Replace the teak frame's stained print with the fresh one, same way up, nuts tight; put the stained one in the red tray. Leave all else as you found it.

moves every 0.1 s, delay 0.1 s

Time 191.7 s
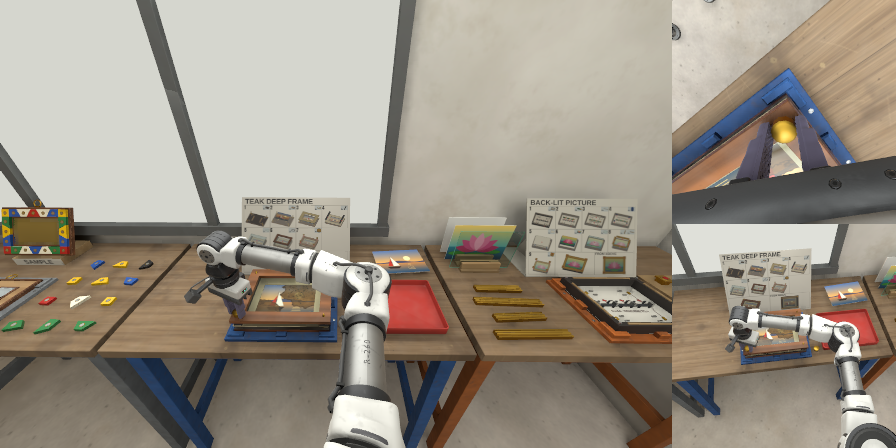C530 R427640361500600500405500531026e513586332

R500500501501437500500
R500500501501437500500e501495500
R500500501500436500500
R500500501500440500510
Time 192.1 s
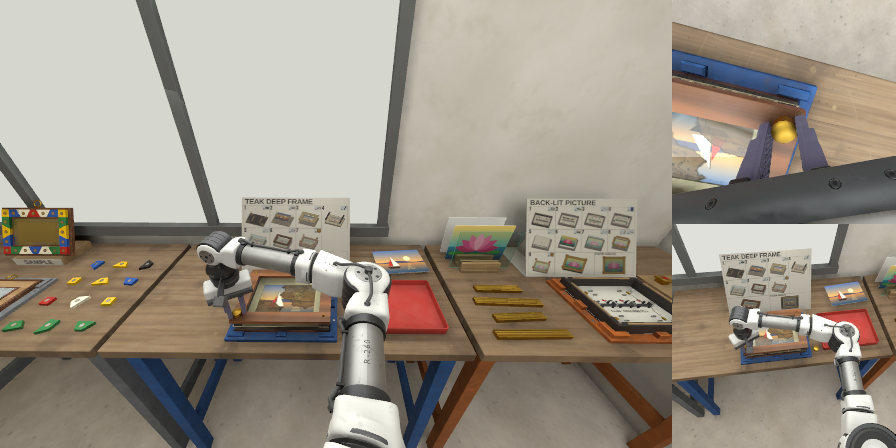C530 R427640361500600500416500445026e513586332

R500500501500462500509e500499500
hold
hold
hold
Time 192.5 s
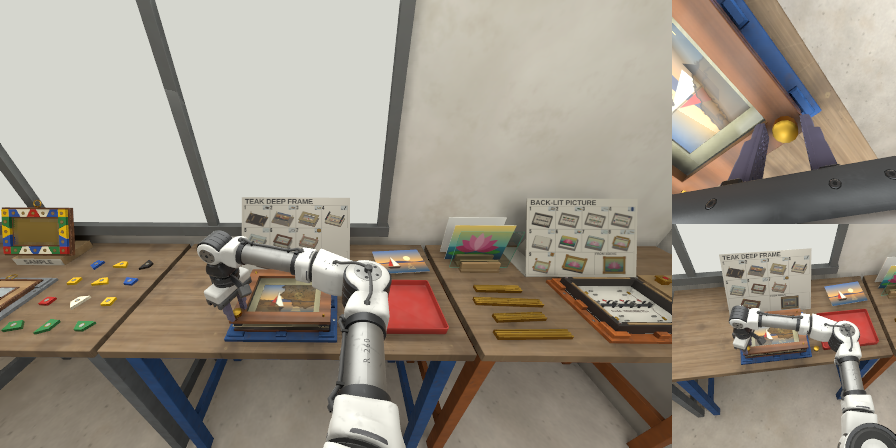C530 R427640361500600500458500409036e513585332

hold
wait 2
R500500500500523500500
R500500500500546500500e500502500
R500500500500557500500
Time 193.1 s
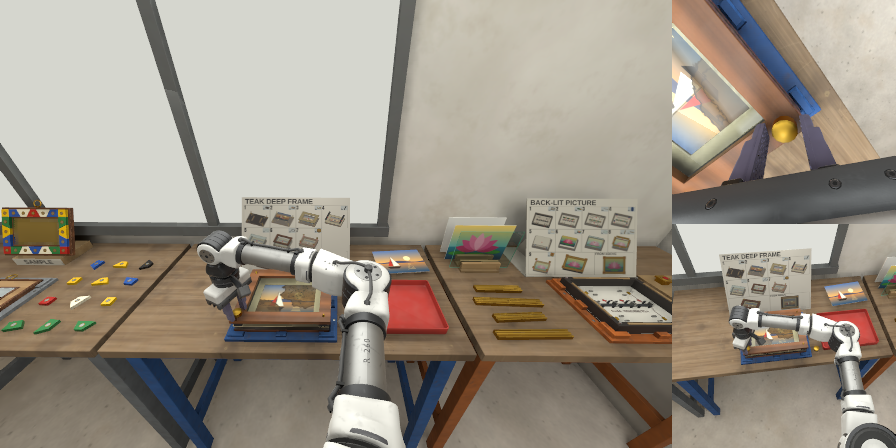C530 R427640361500600500449500414035e513586332

R500500500500558500500e500500500
R500500500500559500500
R500500500500560500500e500500500
R500500500500560500500
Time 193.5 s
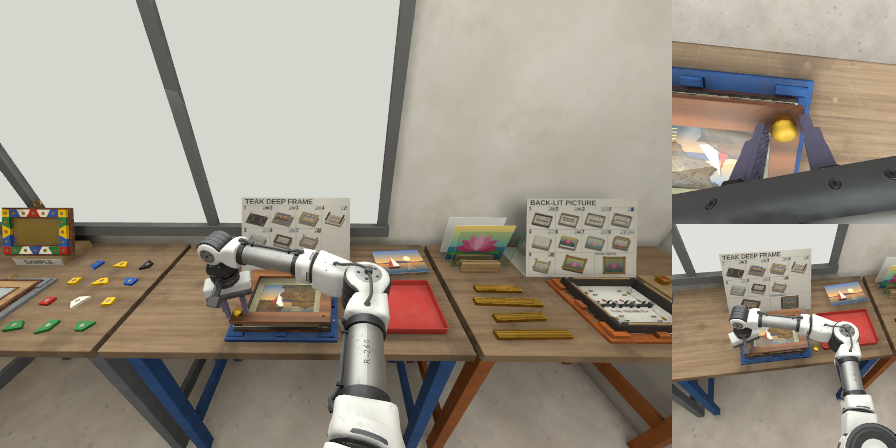C530 R427640361500600500402500479035e513587332

R500500500500559500500e500501500
R500500500500559500500
R500500500500559500500e500501500
R500500500500559500500
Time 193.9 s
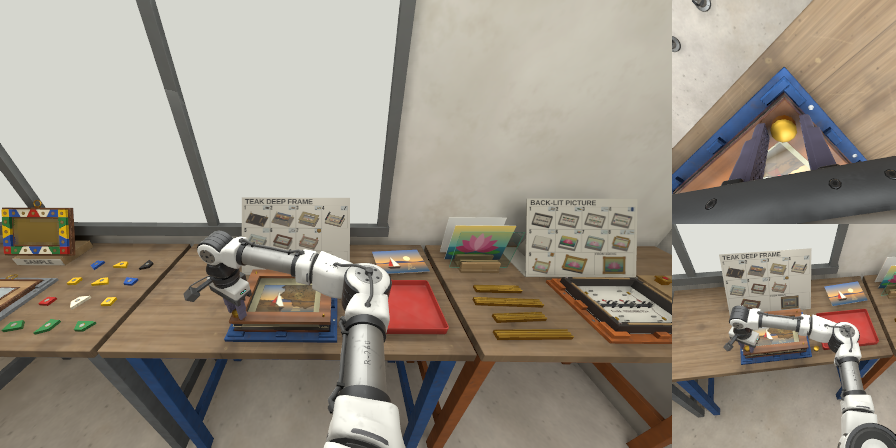C530 R427640361500600500419500559035e513587332

R500500500500559500500e500500500
R500500499500559500500
R500500500500559500500e500500500
R499500500500559500500
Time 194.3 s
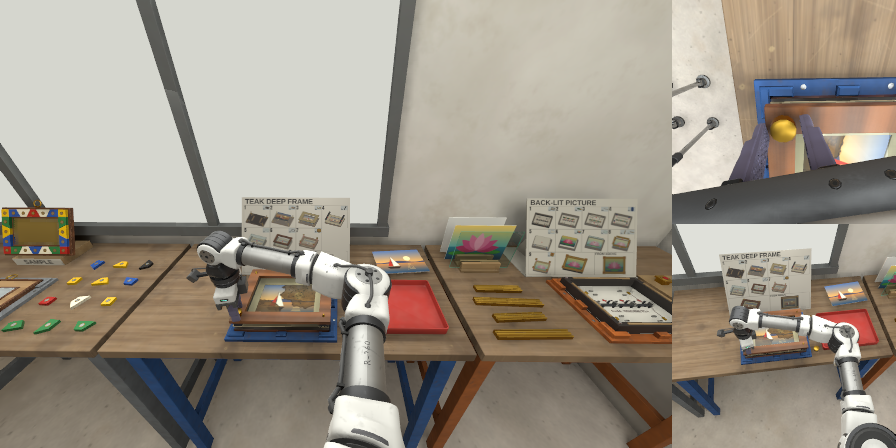C530 R427640361500600501490499599035e513588332

R500500500500560500500
R500500500500560500500e499504500
R501500500500559500500
R500500500500559501500e500502500
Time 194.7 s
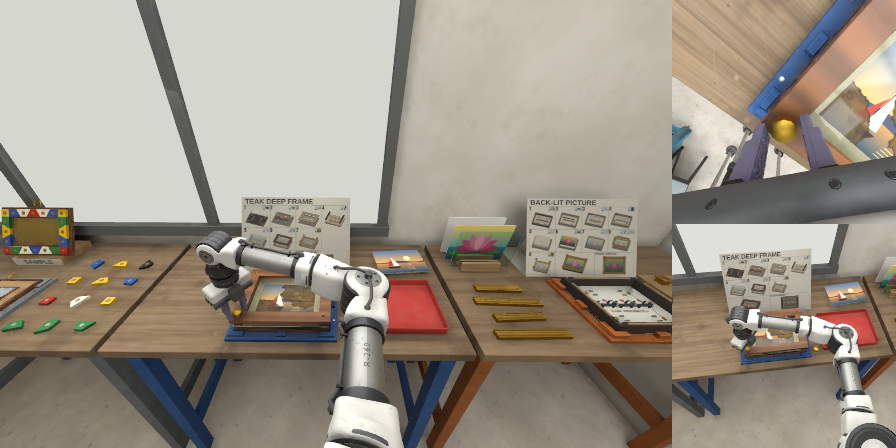C530 R427640361500600501568499574035e513589332

R500501500500555501486
R500500500500536500500
R500500500500515500500
hold
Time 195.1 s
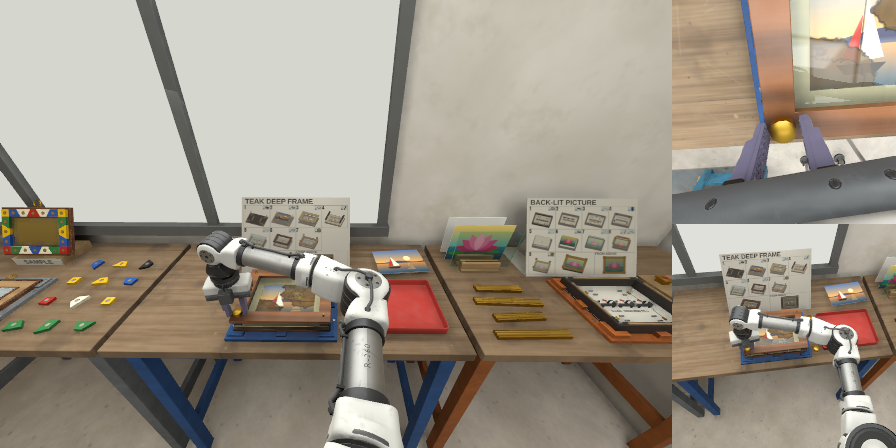C530 R427640361500600500599500511027e512591332

R500500500500496500500
R500500500500476500500e501497500
R500500500500455500500
R500500500500443500500e502495500
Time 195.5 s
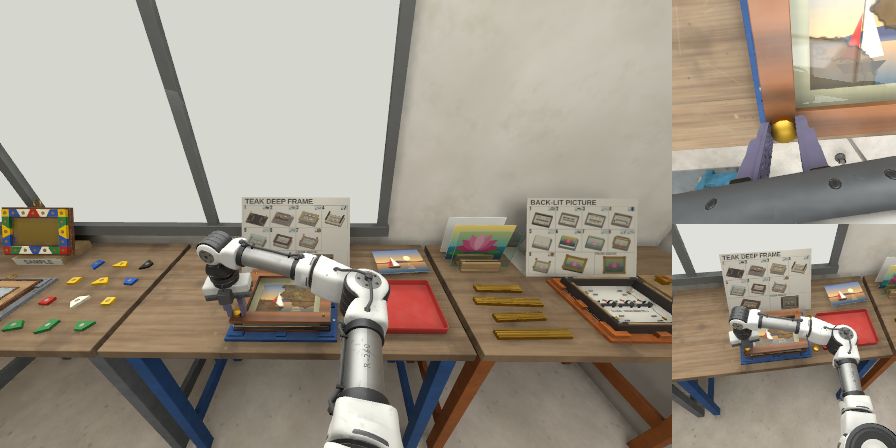C530 R427640361500600501598500521026e512590332

R500500500500441500500
R500500500500441500500e501496500
R500500500500441500500
R500500500500441500500e501496500
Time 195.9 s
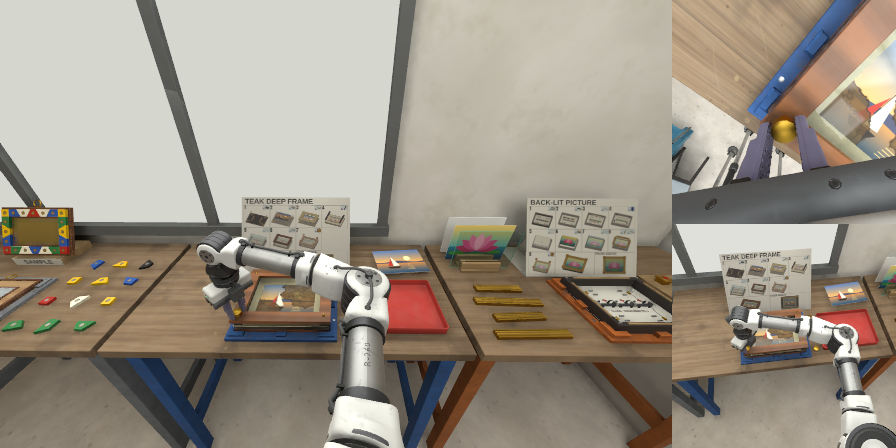C530 R427640361500600500552500586026e513589332

R500500501500440499500
R500500501500440499500e501495500
R500500501500441500500
R500500501500441500500e501496500
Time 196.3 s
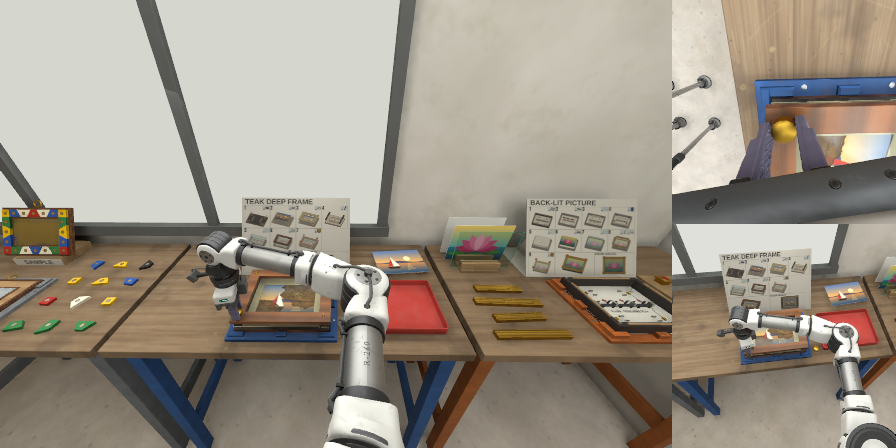C530 R427640361500600500470500596026e513588332

R500500501500441500500
R500500501500441500500e500497500
R500499501500441500500
R500500501500440500500e501495500
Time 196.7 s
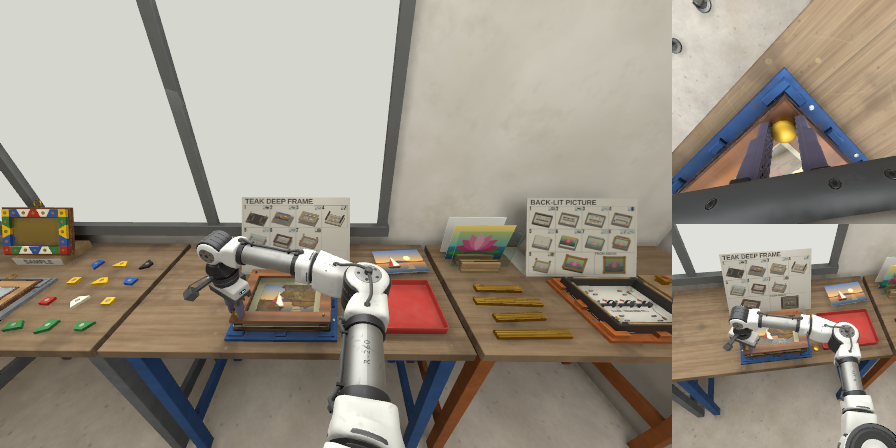C530 R427640361500600500409500542026e513587332

R500500501500440500500
R500500501501441500500
R500500501500441500500e500497500
R500499501500441500500
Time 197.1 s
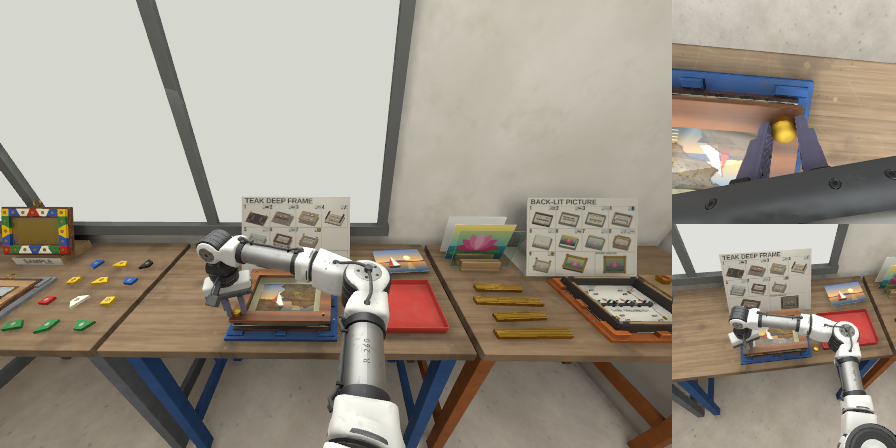C530 R427639361500600500408500460026e513585332

R500499500500444500500
R500497500501464500500
R500495500500486500500
R500495500
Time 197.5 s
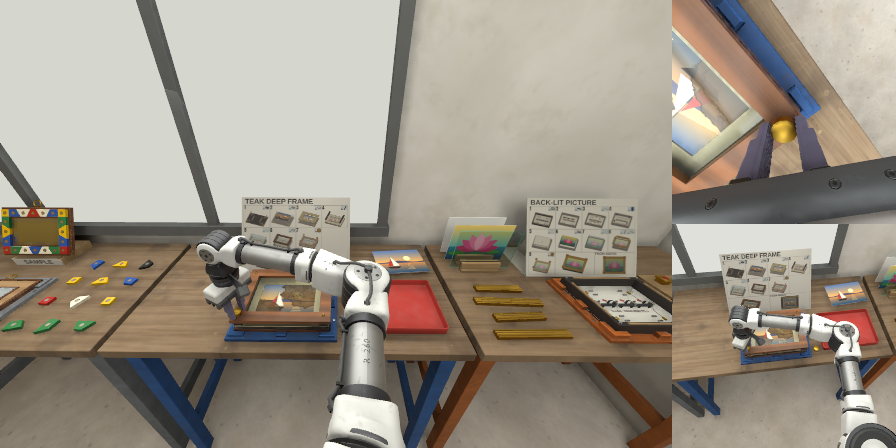C530 R427640361500600500457500410026e513585332

R500498500500500500500
hold
hold
R507487501500520500500e507491499
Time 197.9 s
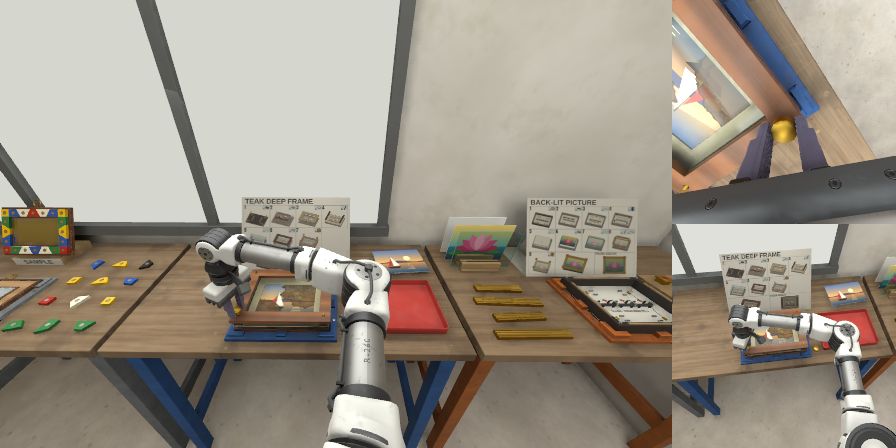C530 R427638361500600500459500409026e513585332

R517476502500540500500
R534478505500550501500e529489494
R548489507500551501500e540496490
R558497509499551500500e546497486
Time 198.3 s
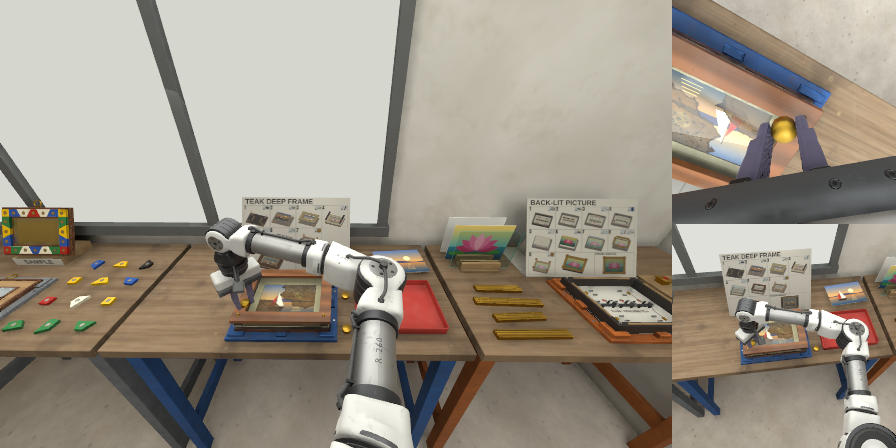C530 R437632362500600501418500443026e519582331

R560500509499551500500e546499483
R561500509500551500500e546501480
R560500509500551500500e542503479
R560500509499551500500e540501477
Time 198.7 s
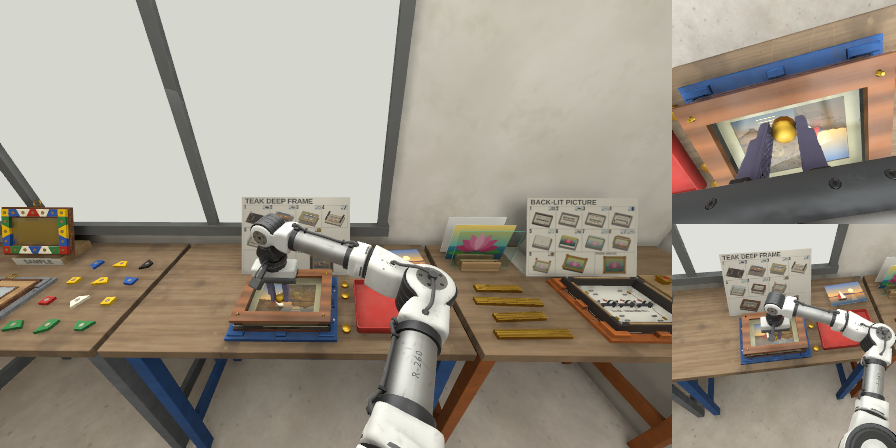C530 R461631366499600501401499512026e539581324

R560500509499550500500e537500476
R561500509500550499500e534500476
R560500509500551499500e531501476
R557503509500551500500e528502476
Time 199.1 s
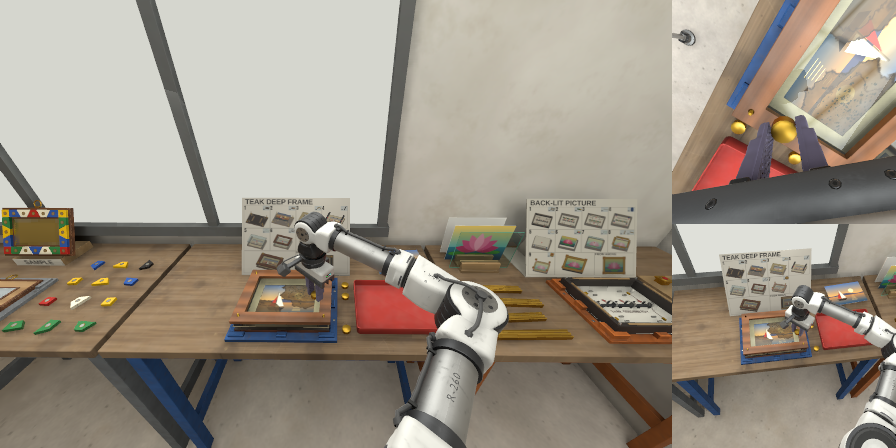C530 R486632370500600500433500574026e554582314

R552509508500551500500e524502478
R538523506500550500500
R523537504500549500500
R510549502499539500500e502525496
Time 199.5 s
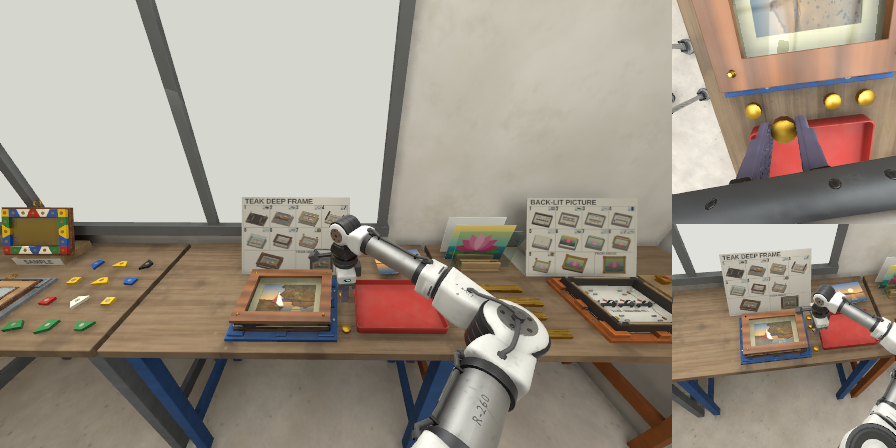C530 R504637373500600500499500600026e564584305

R503551500500528500500e499525498
R500540500500514500500e498520499
R499525499500505500512e499512499
R500511500
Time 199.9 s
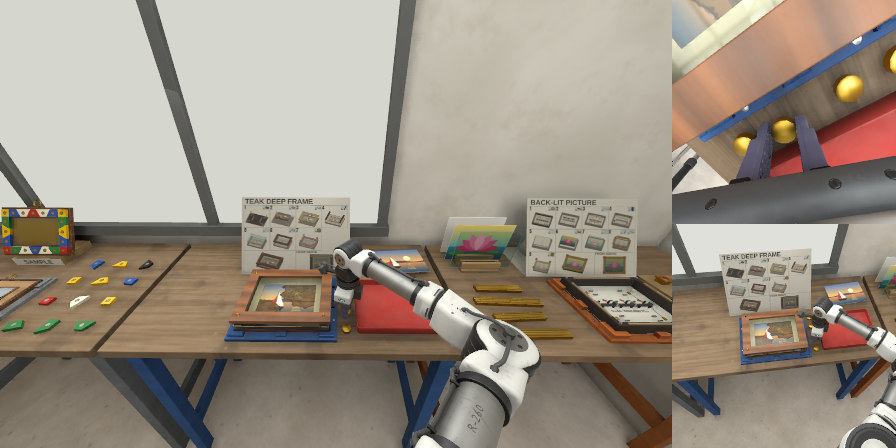C530 R506655373500600500533500594026e564594304

R499504500500499500500
hold
hold
hold
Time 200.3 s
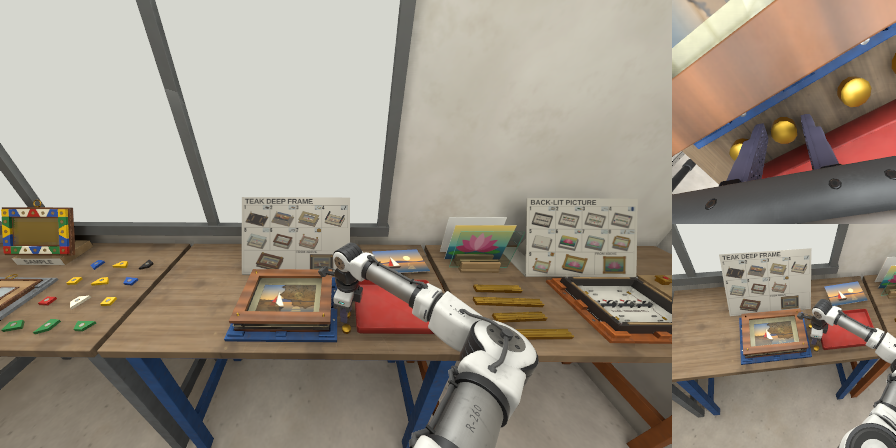C530 R506657373500600500532500595038e564595304

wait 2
R500476500502499500497
R500454500504499500500
R496447501509497501500e510477492
R490457501516495502500e513483487
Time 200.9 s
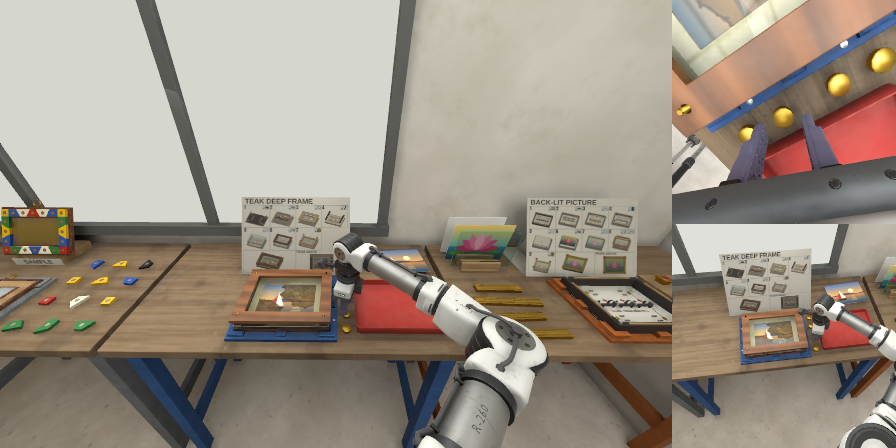C530 R506645373500600504531496595038e565591303

R480471500524493503500e516493481
R472483498529492503500e516505479
R466489497533491502500e512514481
R463494496534490501500e509520484
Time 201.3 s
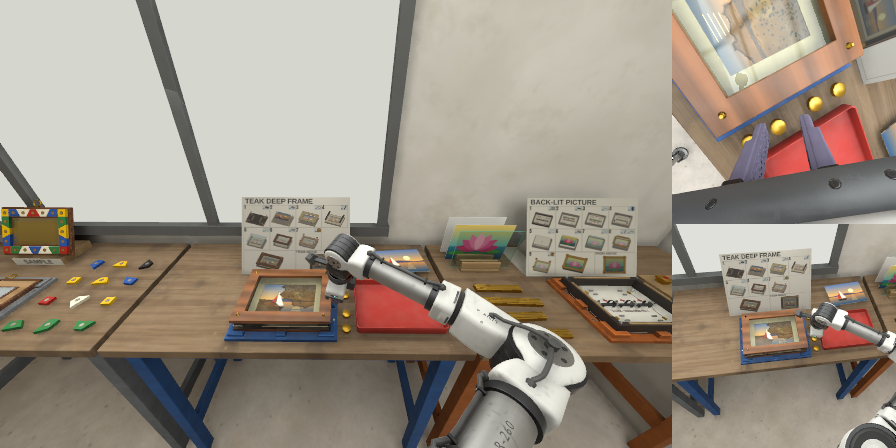C530 R497634373494592538522464591035e571587297

R461494495535490500500
R462495493536492498500
R463494491536493498500
R464494488536494497500
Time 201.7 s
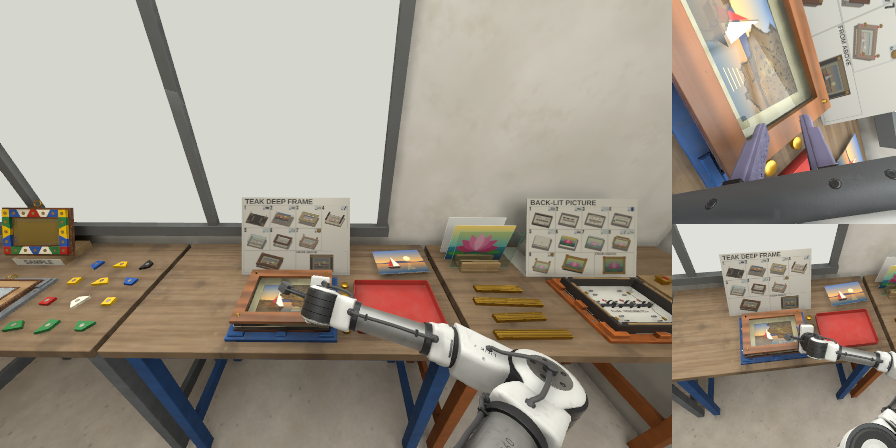C530 R480632370487559580510421560035e572601292

R466495483535495496500
R467495477534496496500e482535506
R469498470534498496500e479530511
R470501463534499495500
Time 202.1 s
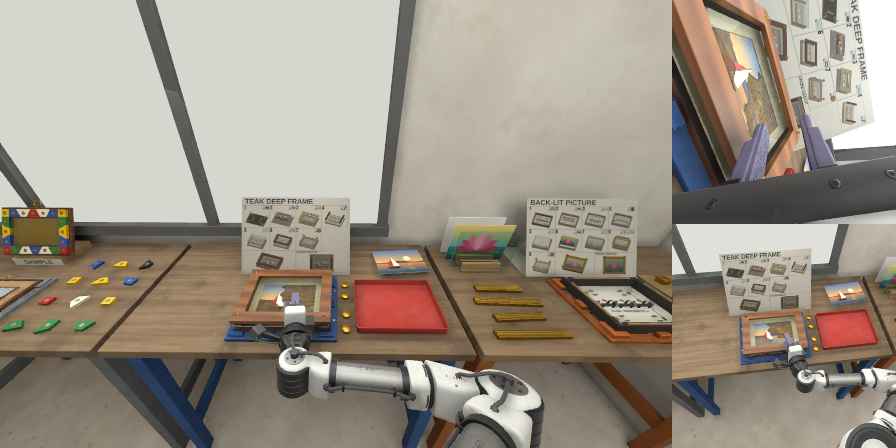C530 R468630362484521596504403522035e568613292

R476510467526499496500
R485522479513500498500
R494532492501500499500
R499537498495500499500
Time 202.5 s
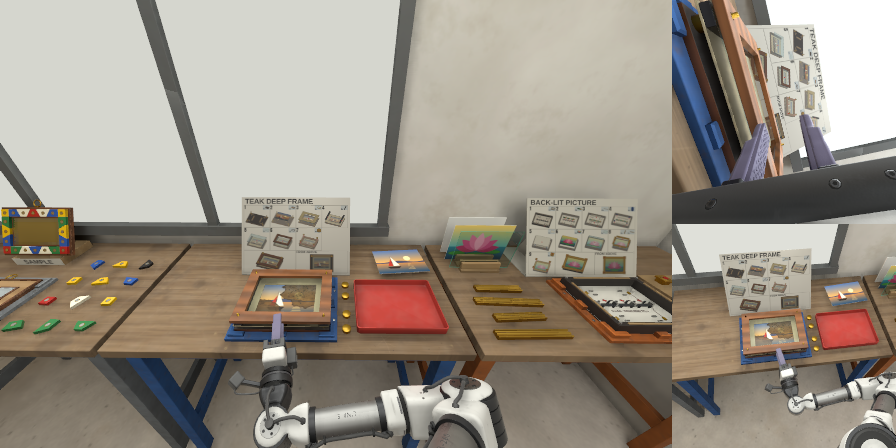C530 R459638351483495598501400495035e558625296

R500529501494500500500
hold
hold
R501500500
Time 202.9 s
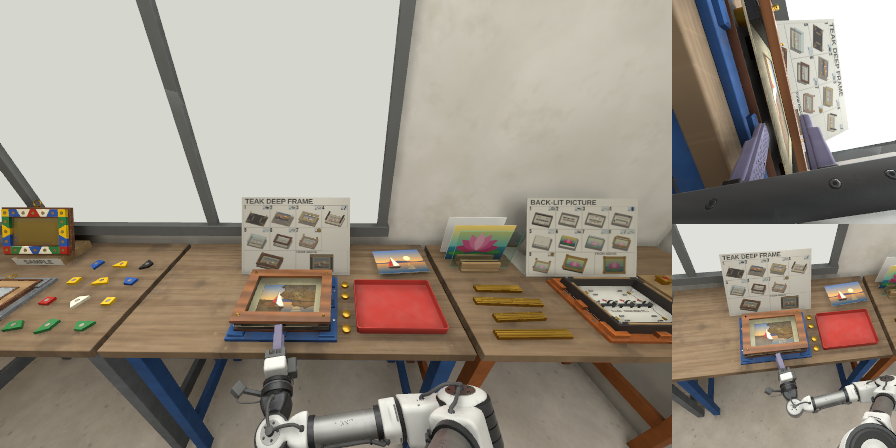C530 R459645351483500599501400500035e557627295

hold
R500500504
R498499510
R498499514
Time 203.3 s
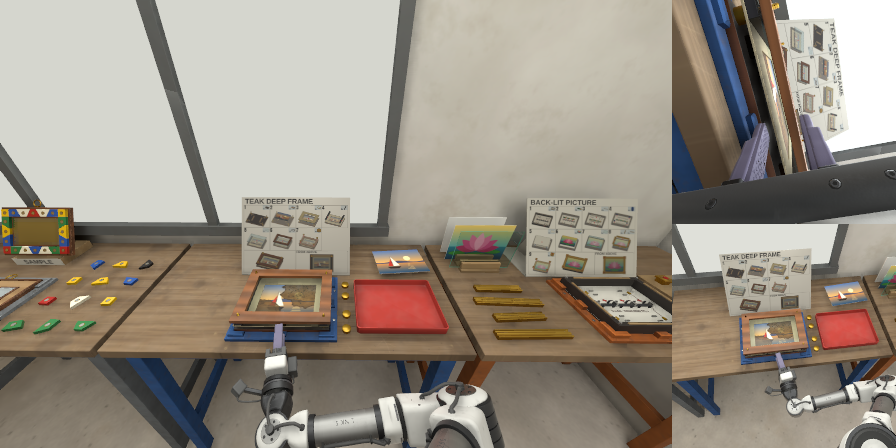C530 R459645352483500599501400500035e557627295

R498500515
R498500514
R497500514
R498500510
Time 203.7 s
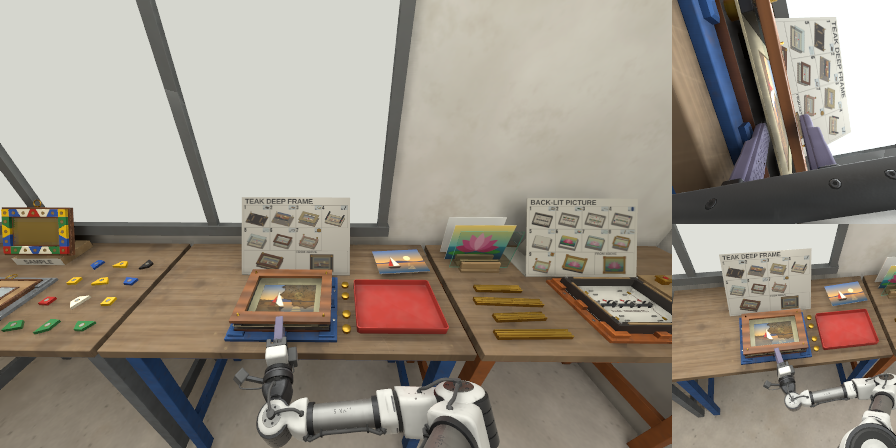C530 R458645359483500599500400500035e556627297

R499500507
hold
hold
R500501501500500500482
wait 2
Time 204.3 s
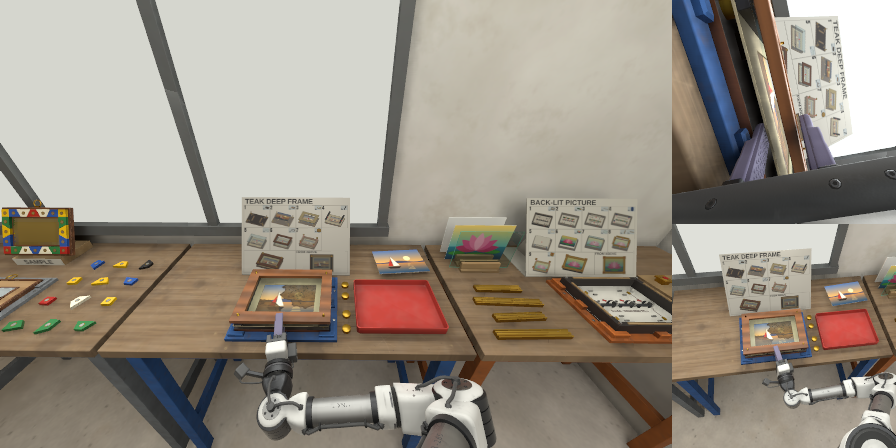C530 R457645360483500599500400500034e556627297

hold
hold
hold
hold
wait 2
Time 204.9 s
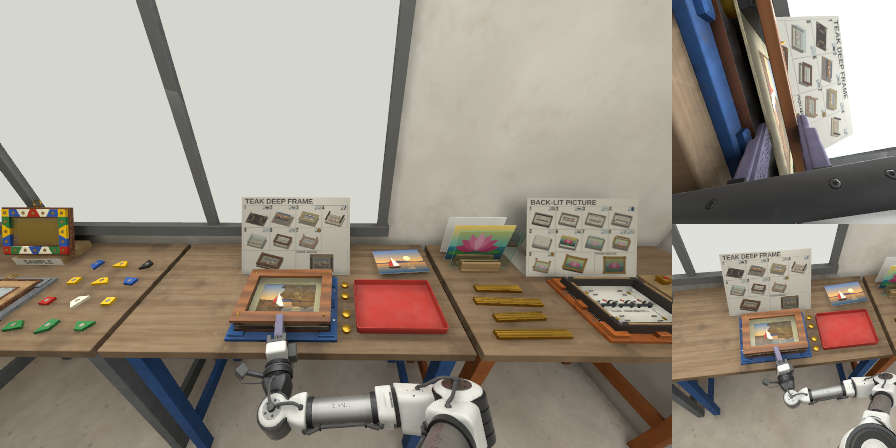C530 R457645360483500599500400500029e556627297

hold
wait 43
R500493501502500499500
R500487500503500499500
R500481500504500500500e501493505
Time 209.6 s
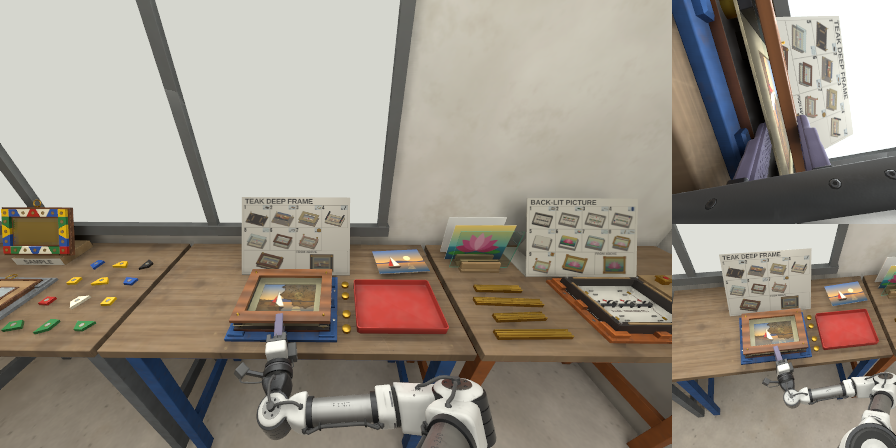C530 R457644360483501599500400501029e556627297

R500479501505500501500
R500476500
R500474501
R500472501
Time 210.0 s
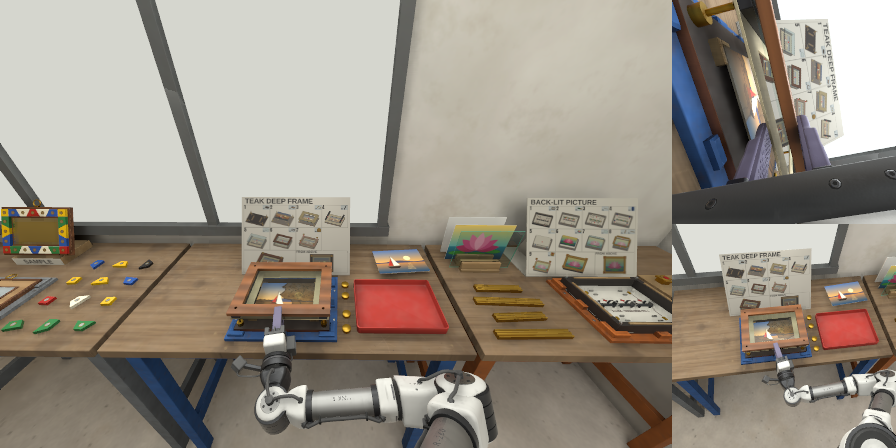C530 R457636360483499599500400499029e556624298

R500474500
R500482499
hold
hold
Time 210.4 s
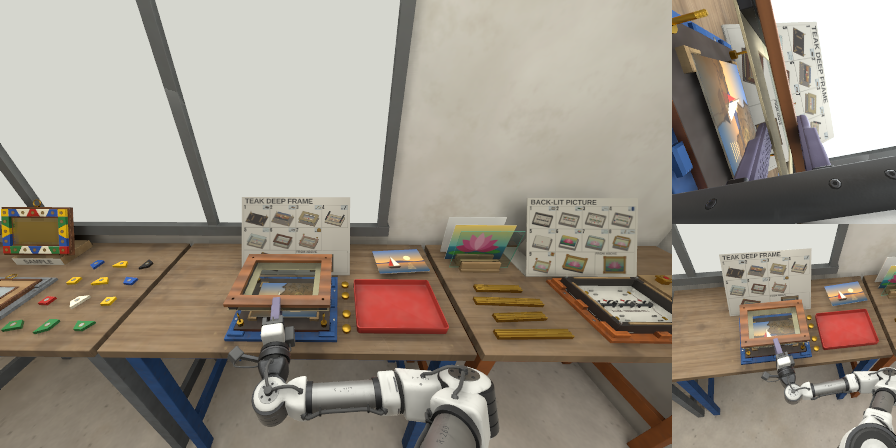C530 R458628360483499599500400499029e557621299

hold
hold
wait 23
R481498495
R463498490e463518520
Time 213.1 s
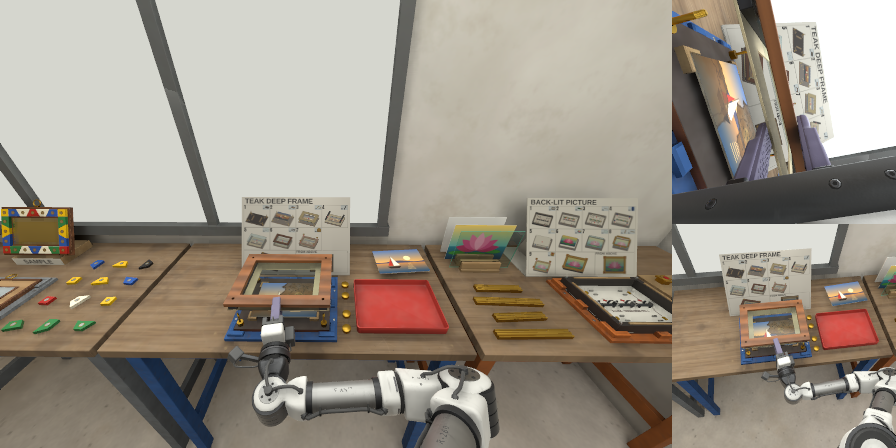C530 R458628360483498599500400498029e557621299

R451498486
R453498486
R453498486
R454498486
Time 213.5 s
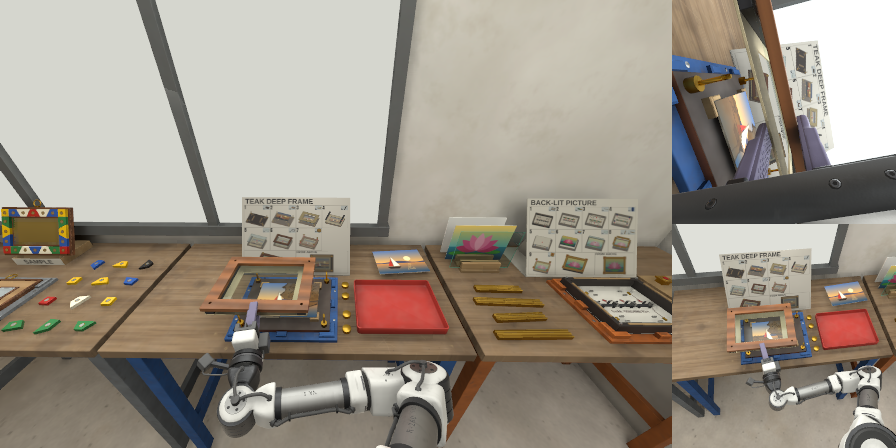C530 R439629355484498599500400498029e535633308

R453498486e450513513
R453498486e450510511
R453498486e450509508
R454498486e451507505
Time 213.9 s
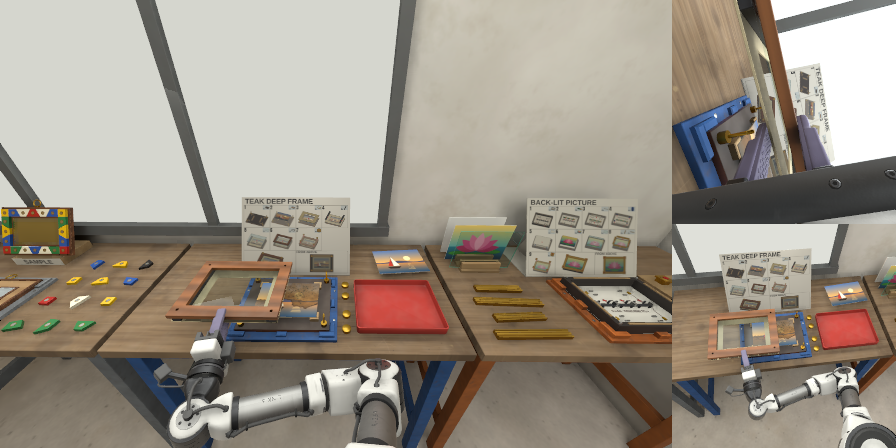C530 R422628350484498599500400498029e519637312

R454498486
R454497486
R454498486e453512489
R454498486e454510487
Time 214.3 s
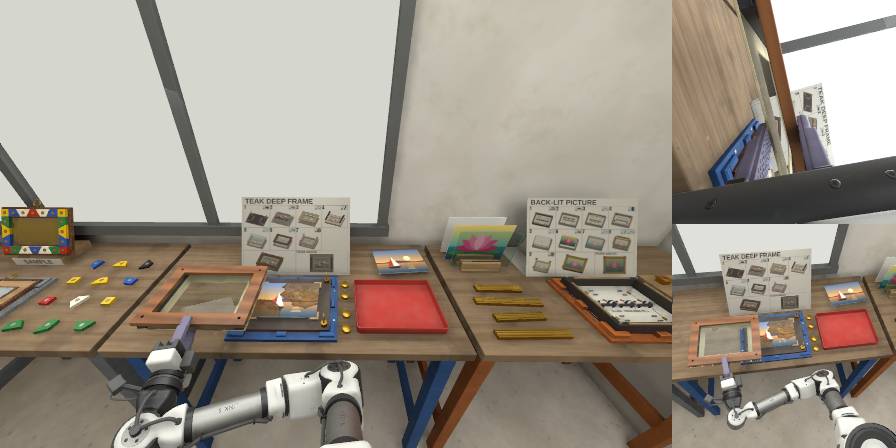C530 R401628344484499599500400499029e493642311

R454499486
R455498487
R463502489
R473508492
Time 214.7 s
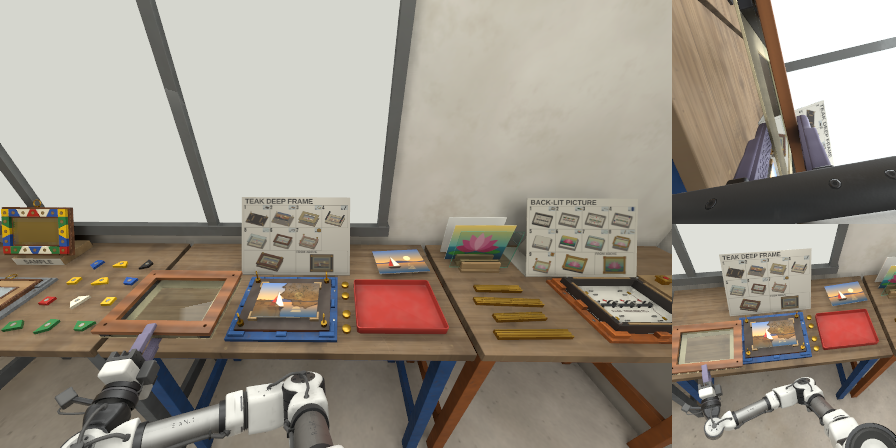C530 R382629339484499599500400499029e476642307

R485515496
R493520498
R498522499
R499524499
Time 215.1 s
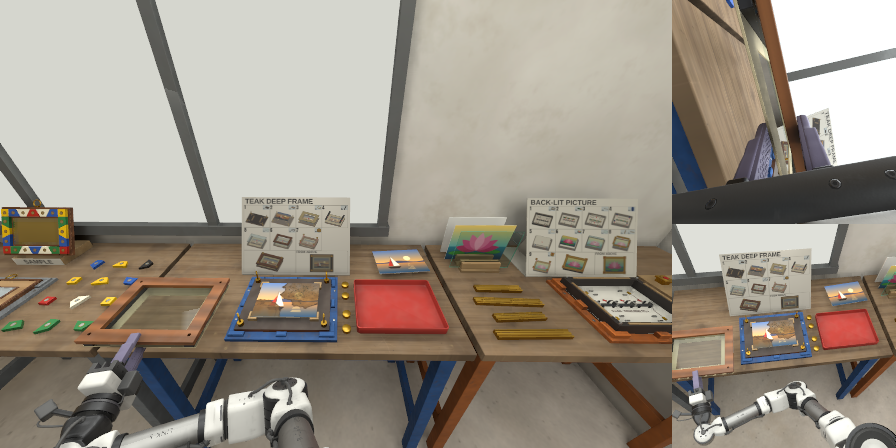C530 R376636337483498599501400498029e473644304

R500524500e501504496
R500524500
R501524500
R501524500
